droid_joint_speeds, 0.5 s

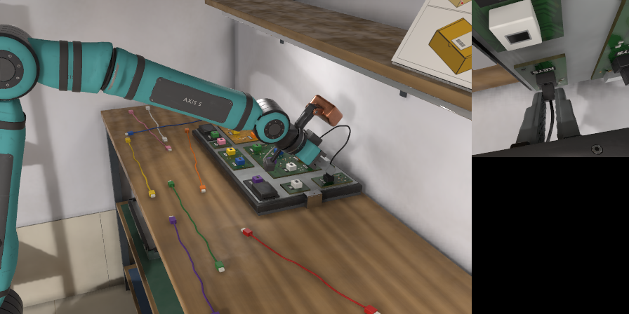R joints 25 9 105 6 18 -7, 812 -345 68, 69 -29 -66, 39 92 0, 13. Base. Camera -136 -1011 616, 63 66 -41, 72 -69 -1

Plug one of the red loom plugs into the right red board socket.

[0.00, -0.03, 0.00, 0.00, 0.02, 0.01, 0.73, 0.000, 0.000, 0.000]
